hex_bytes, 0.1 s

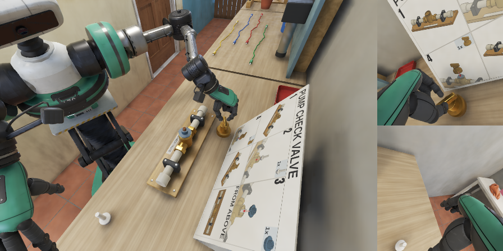R -276 349 76, 0 100 0, 32 0 -95, 96, tips 15 -12 123, 21 106 124, 4 106 125, -13 107 122, -28 104 102. L 107 471 430, 1 100 -1, -99 1 11, 4, tips 16 -35 124, 15 -63 125, 7 -45 62, -10 -42 56, -22 -42 51. Base. Camera 1396, -4 76 65, 100 5 0

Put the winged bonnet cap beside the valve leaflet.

8008008008008008000008008008008008008008008008008008008008008008008618A6771800800800D057FF82E8018017E080080082681A80081A80D7F77F681E800800800
